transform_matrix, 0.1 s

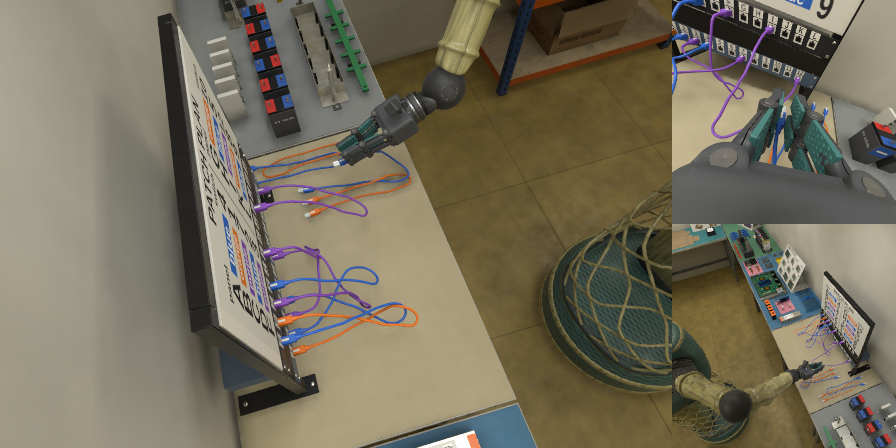R 785 -506 989, 94 -6 -34, -6 -100 0, 13. Base. Camera 981 38 1757, -11 -46 -88, -89 43 -12
matrix: 0.341 -0.061 0.938 0.785 -0.023 -0.998 -0.056 -0.506 0.940 -0.003 -0.342 0.989; gripper: 0.013
base: 0.000 0.000 0.000

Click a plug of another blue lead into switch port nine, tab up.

matrix: 0.338 -0.160 0.927 0.836 -0.053 -0.987 -0.151 -0.483 0.940 0.002 -0.342 0.988; gripper: 0.000
base: 0.000 0.000 -0.001
